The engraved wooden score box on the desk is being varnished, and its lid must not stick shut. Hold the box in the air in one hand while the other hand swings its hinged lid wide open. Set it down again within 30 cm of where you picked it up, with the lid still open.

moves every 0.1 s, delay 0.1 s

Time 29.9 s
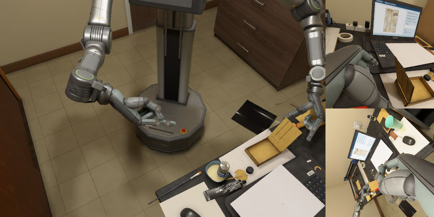C551 R502647370593500537526572436000t539592613i534627647m506548576r488544570l474544565e438649452 L651732405438570465451501587079t518510648i518378649m507449589r488452579l475454571e667656521

hold
hold
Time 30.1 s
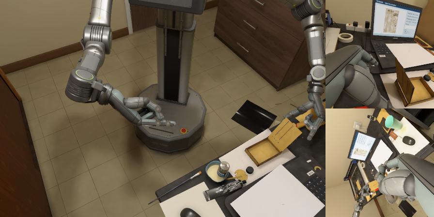C551 R502647370593500537525572436000t539592613i534627647m506548576r488544570l474544565e438649452 L651732405437570465451500587079t518510648i518378649m507449589r488452579l475454571e668655521

hold
hold
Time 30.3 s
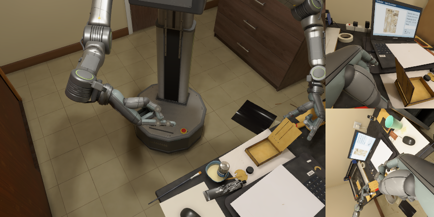C551 R502647370593500537525572436000t539592613i534627647m506548576r488544570l474544565e438649452 L651732405437570465451500587079t518510648i518378649m507449589r488452579l475454571e668655521

L500499502
hold
hold
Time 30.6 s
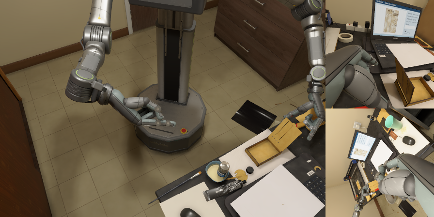C551 R502647370593500537525572436000t539592613i534627647m506548576r488544570l474544565e438649452 L651732405437570465451500587079t518510648i518378649m507449589r488452579l475454571e668655521

hold
hold
